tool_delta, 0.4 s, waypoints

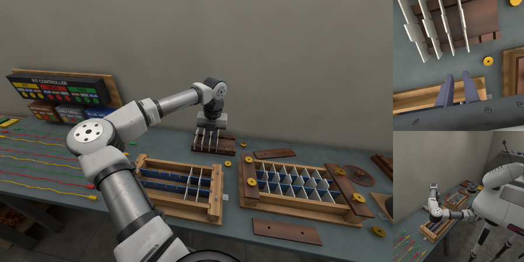R 59 421 469, 0 100 -1, 99 0 -17, 18. Base. Camera 1410, 0 63 78, 100 0 0

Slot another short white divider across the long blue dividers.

R595532508500501500500 B500500500
